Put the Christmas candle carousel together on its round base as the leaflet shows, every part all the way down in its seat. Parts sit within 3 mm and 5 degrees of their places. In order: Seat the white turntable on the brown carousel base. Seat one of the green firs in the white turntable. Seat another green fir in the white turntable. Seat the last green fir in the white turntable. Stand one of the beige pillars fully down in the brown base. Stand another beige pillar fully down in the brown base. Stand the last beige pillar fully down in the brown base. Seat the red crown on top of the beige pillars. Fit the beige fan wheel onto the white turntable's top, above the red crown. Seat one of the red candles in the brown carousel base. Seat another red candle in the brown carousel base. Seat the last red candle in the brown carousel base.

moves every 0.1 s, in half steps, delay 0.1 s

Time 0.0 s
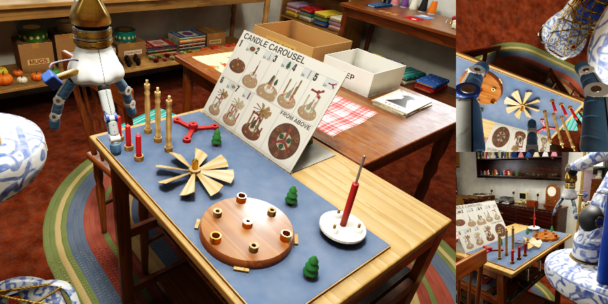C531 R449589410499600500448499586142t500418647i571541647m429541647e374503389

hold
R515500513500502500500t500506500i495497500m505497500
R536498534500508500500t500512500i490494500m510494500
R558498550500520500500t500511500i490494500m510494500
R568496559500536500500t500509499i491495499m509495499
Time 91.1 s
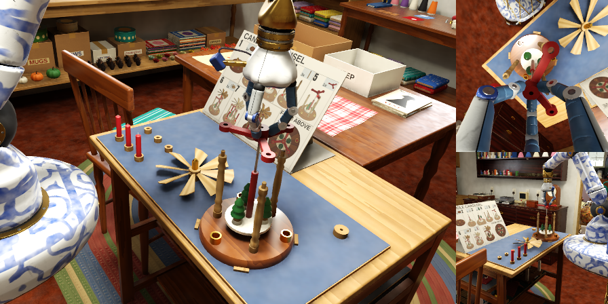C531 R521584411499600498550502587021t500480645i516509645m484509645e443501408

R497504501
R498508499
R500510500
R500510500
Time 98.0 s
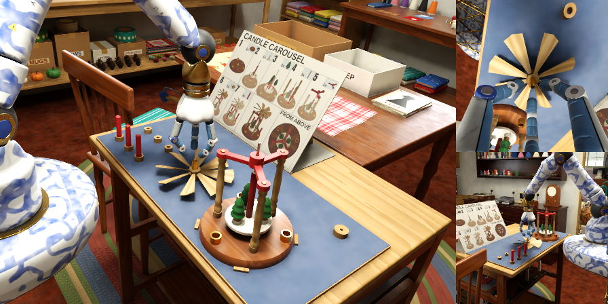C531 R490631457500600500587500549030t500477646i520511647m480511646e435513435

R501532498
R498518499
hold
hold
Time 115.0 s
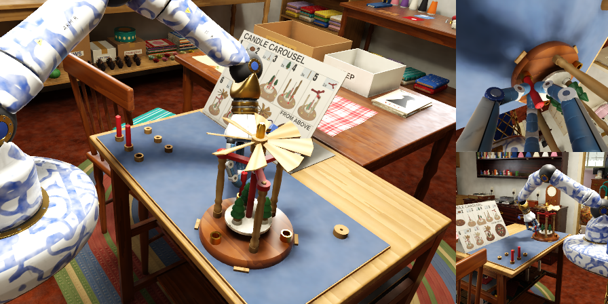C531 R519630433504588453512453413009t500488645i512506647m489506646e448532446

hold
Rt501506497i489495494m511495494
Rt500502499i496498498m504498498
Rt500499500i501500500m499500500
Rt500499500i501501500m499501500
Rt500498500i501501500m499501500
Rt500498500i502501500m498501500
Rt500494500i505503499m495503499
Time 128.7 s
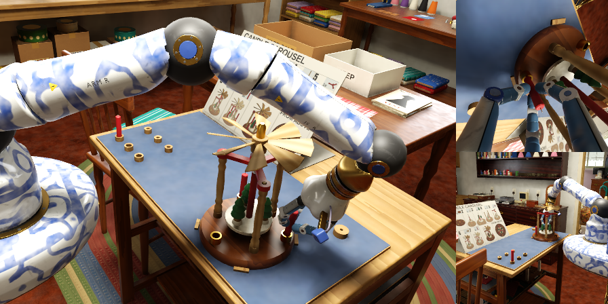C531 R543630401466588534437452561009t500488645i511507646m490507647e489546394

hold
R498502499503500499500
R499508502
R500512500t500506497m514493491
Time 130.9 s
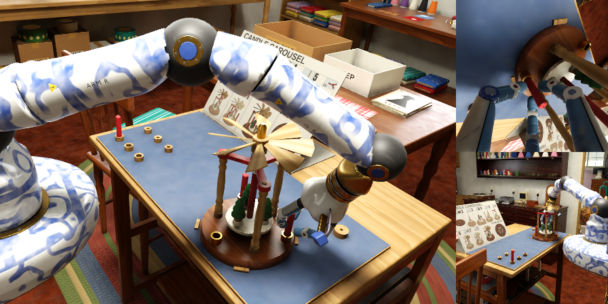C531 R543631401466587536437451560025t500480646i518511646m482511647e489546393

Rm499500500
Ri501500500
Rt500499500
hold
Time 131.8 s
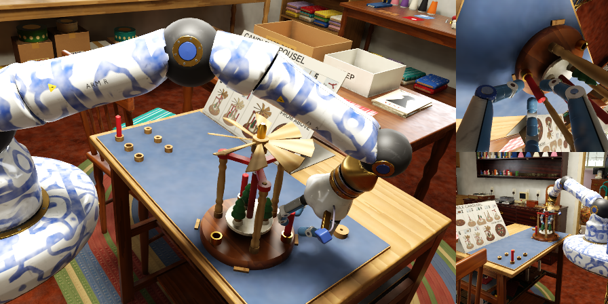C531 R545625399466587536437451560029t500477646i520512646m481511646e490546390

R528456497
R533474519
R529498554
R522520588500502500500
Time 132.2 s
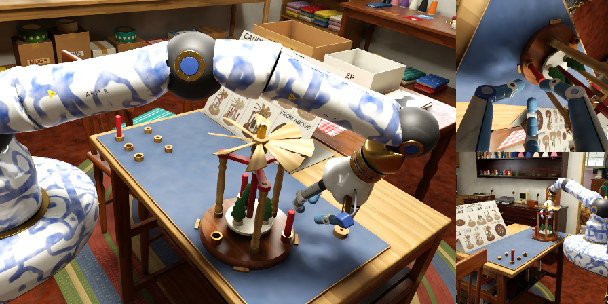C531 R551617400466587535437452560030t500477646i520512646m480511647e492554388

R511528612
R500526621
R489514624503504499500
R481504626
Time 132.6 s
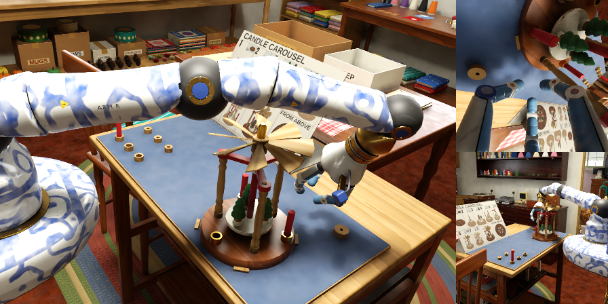C531 R553623424467587535437452561030t500477646i520512646m480511647e493560399

R473492623
R467482619500502500500
R460474617500504500500e470468566
R454470616e466466564
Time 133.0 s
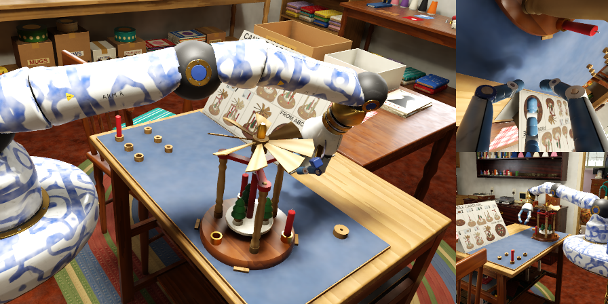C531 R547621451467587536439451562030t500477646i520512646m480511647e487555413

R448466611502502501500e463464557
R442464605502502501500e461462553
R437460602502504501500e456456550
R428460597
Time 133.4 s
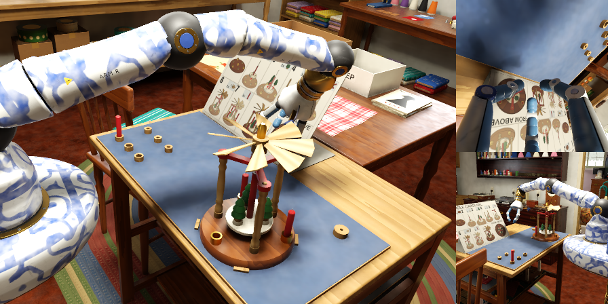C531 R535613476468587537440451563030t500477646i520512646m480511647e479547425

R419462586502502501500
R410462578
R400466564501502503500
R389472550
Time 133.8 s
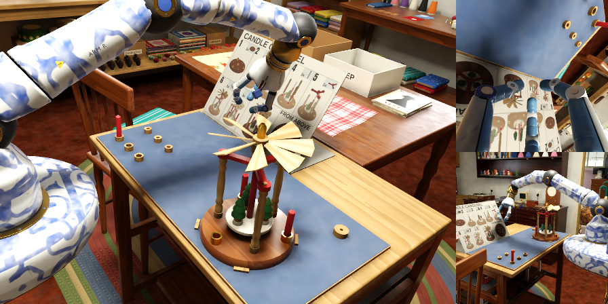C531 R514605496468586539442450564030t500477646i520512646m480511647e465533432

R381480530e416424508
R376486511499500502500e414424497
R376496494e421428482
R377504480501500503500e429434473
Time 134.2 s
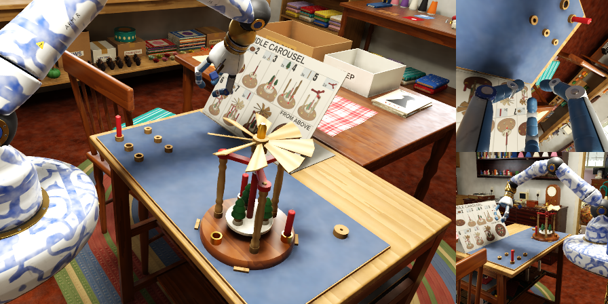C531 R491602500467586539443449565030t500477646i520512646m480511647e447516431

R378512472
R381520467
R383530463
R387538465498498503500
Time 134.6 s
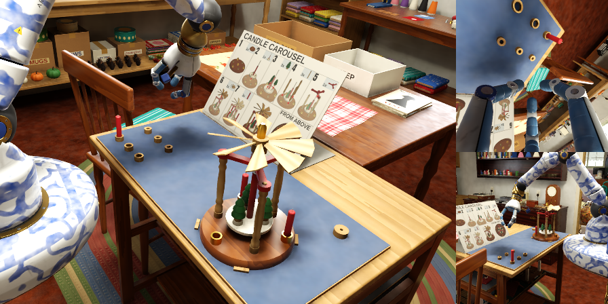C531 R464605494467585540444448564030t500477646i520512646m480511647e434504423

R399548473
R414556485
R440554497e490508520
R467544507
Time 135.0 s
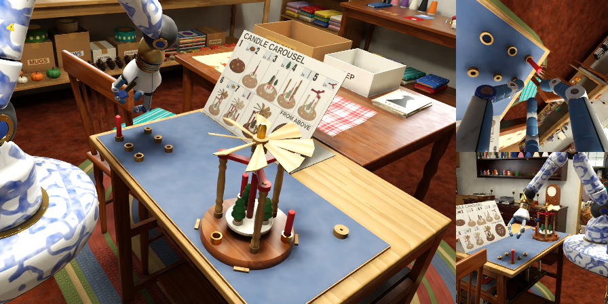C531 R443616490466585540444448564030t500477646i520512646m480511647e430503423

R486526507
hold
R500500500
hold
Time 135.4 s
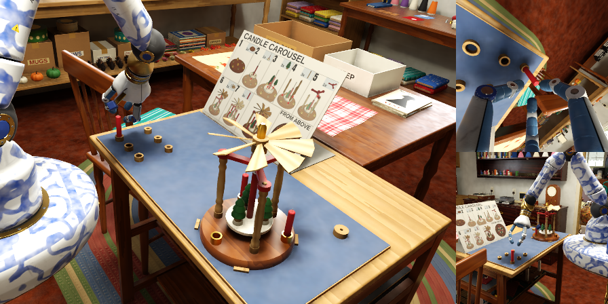C531 R440621491465585539444448564030t500477646i520512646m480511647e430505426

hold
R497514508
R494536517
R489550524
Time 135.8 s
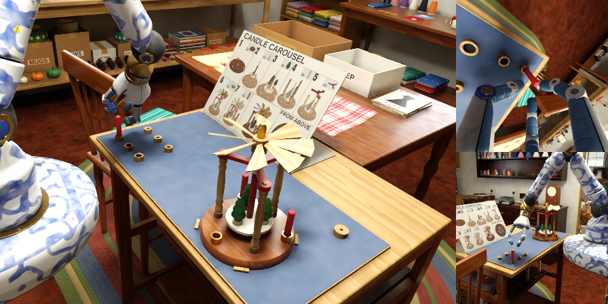C531 R440625493465585539444448564030t500477646i520512646m480511647e432507429

R485550524
R484542518
R487530513
R493516507
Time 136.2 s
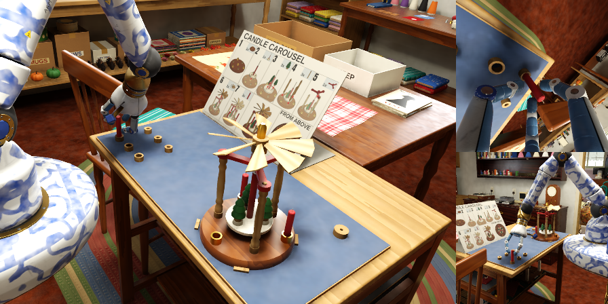C531 R436634497465585539444448564030t500477646i520512646m480511647e434513435

R498506503
hold
Ri500499500m501500500
Rt500504500i496497500m504498500
hold
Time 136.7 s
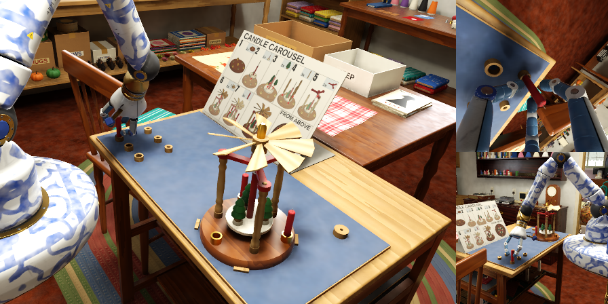C531 R436635497466585539444448564028t500477646i519511646m481511647e434513436

Rt500504500i496498500m504497500
Rt500504500i496498500m504497500
Rt500504500i496498500m504497500
Rt500504500i496498500m505498500
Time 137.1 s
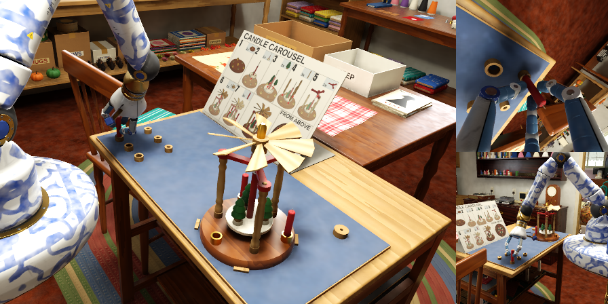C531 R436635497466585539444448564015t500484646i514508647m487507647e434513436

Rt500504500i496498500m505498500
Rt500504500i499500500m501500500
Rt500504500i500500499
Rt500502499i495497498m505497497
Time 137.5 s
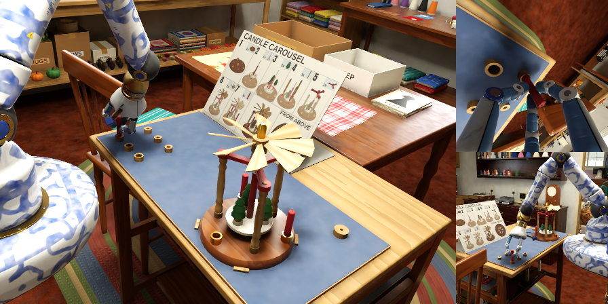C531 R436635497466585539444448564013t500487647i514508647m487507648e434513436

Rt500505497i489494495m512493494
Rt500509495i485491492m516491491
Ri485492491m516492491
Rt500509495m515493492
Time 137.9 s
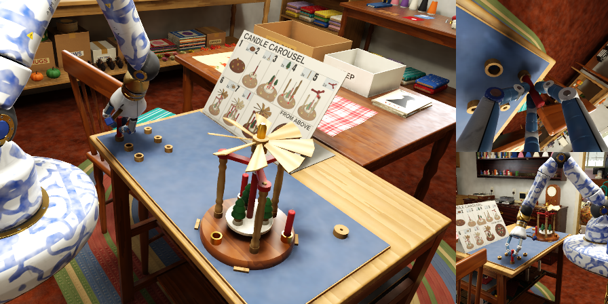C531 R436635497466585539444448564009t500487646i512506646m489505646e434513436

Ri485493492
Rm515494492
hold
R498482499
R500458500
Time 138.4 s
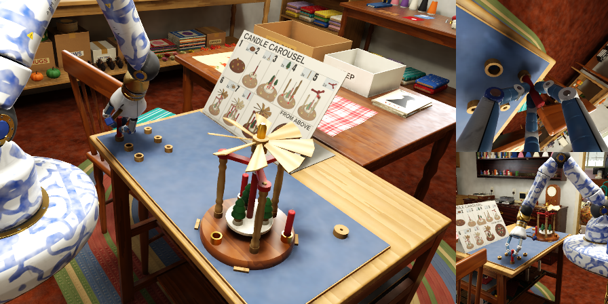C531 R436634497465585539444448564009t500488646i512506646m489505646e434512435

R504440493
R511434483e474464459
R525434457e479462448
R542436427
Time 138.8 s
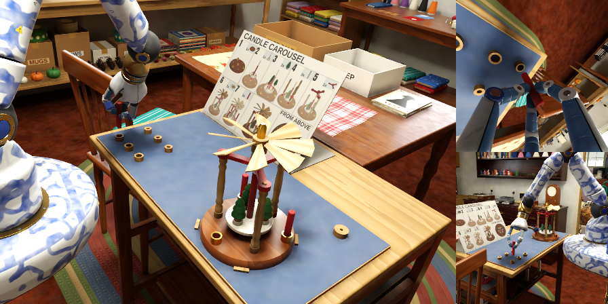C531 R440618491466585540444448564009t500488646i512506646m489505646e429504426

R557448404
R565464395498498499500
R567480391498502499500
R568492387497506501500
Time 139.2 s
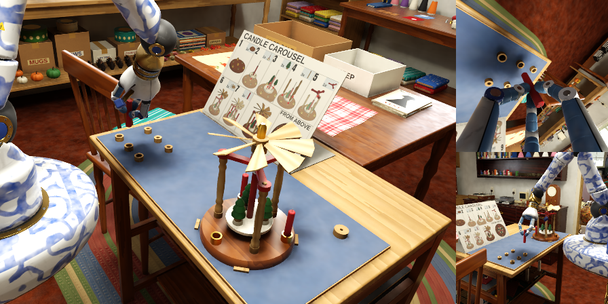C531 R452612471467585540444448565009t500488646i512506646m489505646e430498411

R566500386497520501500
R561504390497536501500
R558506392498546499500i484494492m515495492
R554508397497552498500
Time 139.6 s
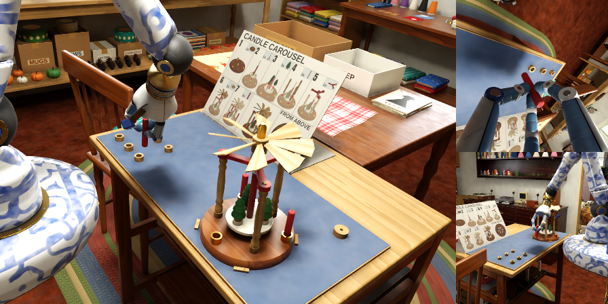C531 R465612447477585547461448576009t500488645i512506646m489505646e431495401

R552510400496554500500
R552510400497556501500
R552508400497556501500e500496478
R548508400497554501500
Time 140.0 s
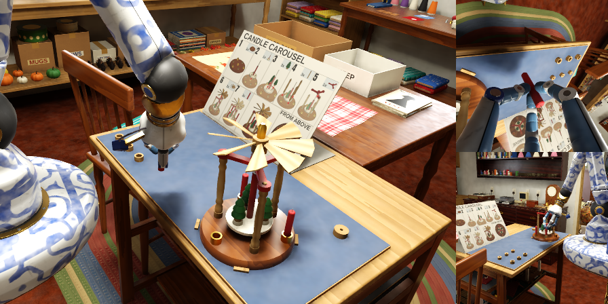C531 R478613423499586552500448586009t500488645i512507647m489505646e431494394

R549508401496554500500
R552508400496556500500
R554512404497554501500
R561518409498552499500
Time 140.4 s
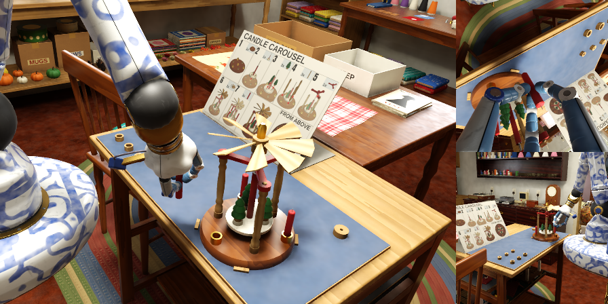C531 R488615404517586548530449581009t500488645i512507647m489505647e434494391

R566526431498540499500
R565534461498526499500
R557534489498514499500m516496492
R542530508e547528527
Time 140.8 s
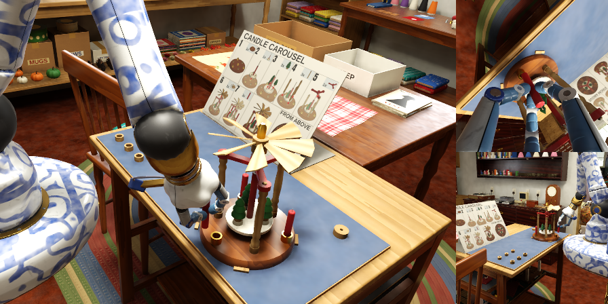C531 R501622394526586543546450573009t500488645i512507647m490506647e448500394

R523518512e526518522
R509508508
hold
hold
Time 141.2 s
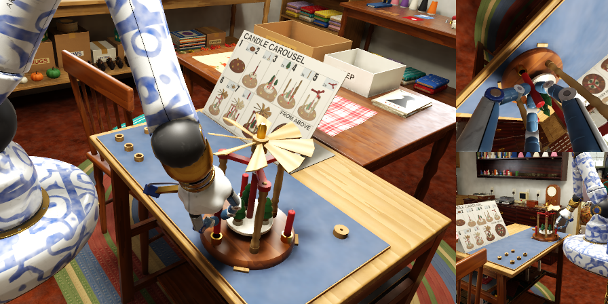C531 R504624396527586542546450573009t500488645i512507647m490506647e451502397

hold
R498502499
R498508499498500499500
R500510500
R500510500t500507497i483494491
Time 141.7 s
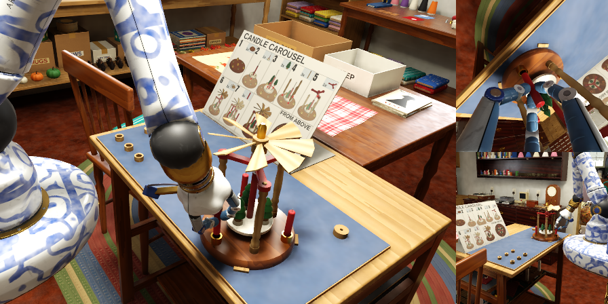C531 R504625396527587542546450573009t500489645i512507647m490506647e452503397

R500510500
R500510500
R500510500
R500510500
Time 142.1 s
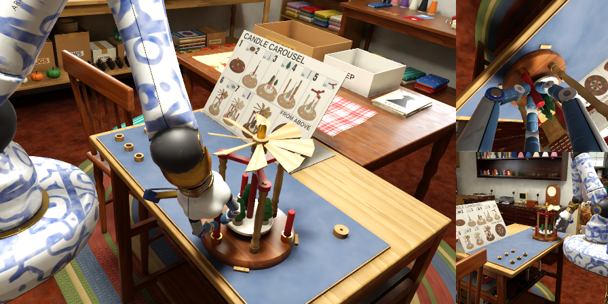C531 R504627396528587542546450573009t500489645i512507647m490506647e454504397

R500510500
R500510500
R498510499
R500508500
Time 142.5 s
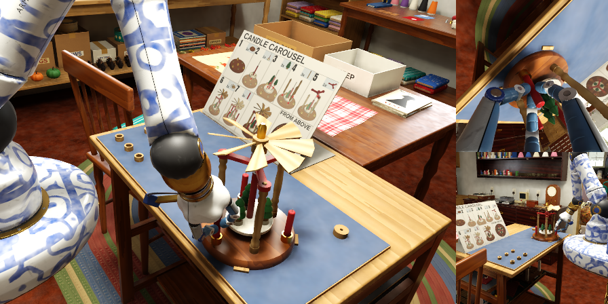C531 R504630396528587542546450573009t500489645i512507647m490506647e456506398

R500506500
R500500500
hold
hold
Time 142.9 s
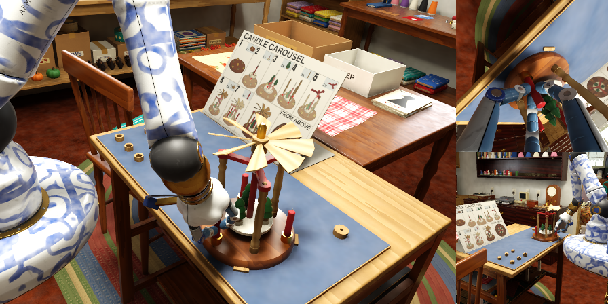C531 R504630396528587542546450573009t500489645i512508647m490507647e457506398

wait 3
Rt500504498i485494492m514496493
Rt500502499i494498497m506498497
Rt500499500i501500500m499500500
R500500500t500499500i501500500m499501500
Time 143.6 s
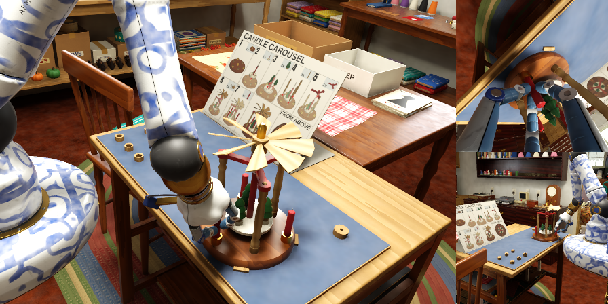C531 R504630396528587542546450573012t500488645i514508647m488507647e457506398

Rt500498500i501501500m499501500
Rt500498500i501501500m499501500
Rt500495500i503502499m496502499
Rt500493500i505503499m493504499
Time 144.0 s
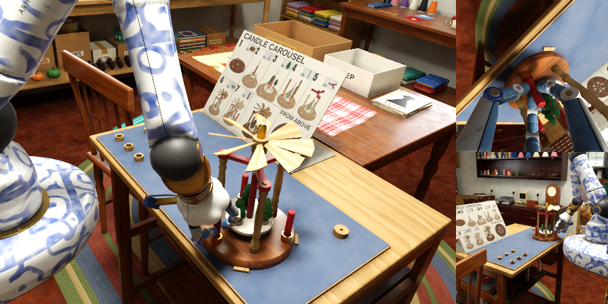C531 R504630396528587542546450573016t500486645i515509647m487508647e457506398

Rt500493501i504502500m494503500
hold
Ri501500500
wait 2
R493478488t500499500
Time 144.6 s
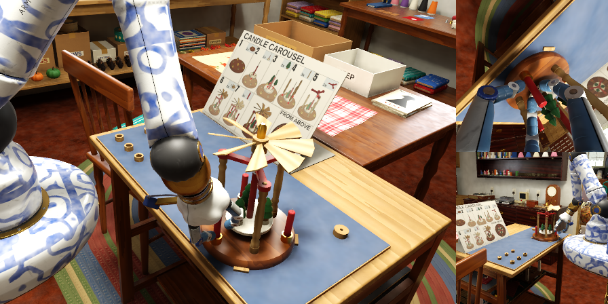C531 R504630396528587542546450573027t500479646i519511647m481511647e457506398

R486456477
R477446469
R473450464
R469468459
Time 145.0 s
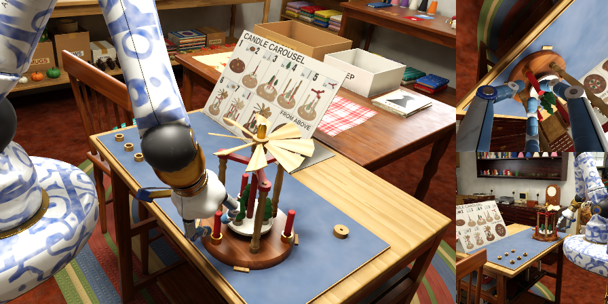C531 R501621391528586542546450573028t500478646i519511646m481511647e446499392

R464488456499500502500
R465494458
R471492464
R481496478
